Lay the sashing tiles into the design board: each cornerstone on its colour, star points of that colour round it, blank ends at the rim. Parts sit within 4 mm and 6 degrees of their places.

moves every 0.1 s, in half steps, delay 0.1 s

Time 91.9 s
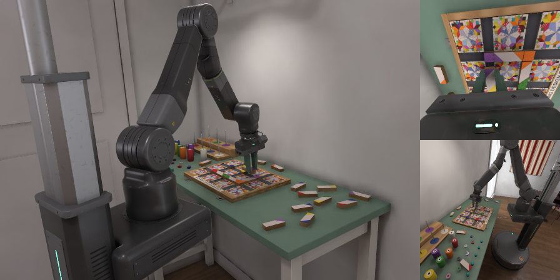C514 R536608556505599511415510448021e493471521

hold
hold
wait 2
R497500501
hold
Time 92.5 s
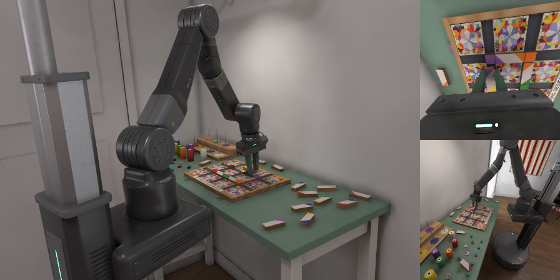C514 R536609556505599511415511449021e493471521

hold
hold
R503508495
R503516490
R501516494493500496500
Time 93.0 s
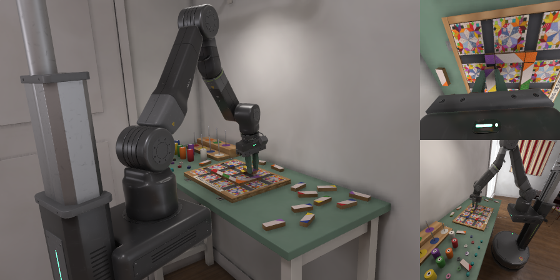C514 R536610556505599511415511448021e494473522

R497512498488502493500
R495508501491502495500
R497506498496500500500
R499506497494500510500
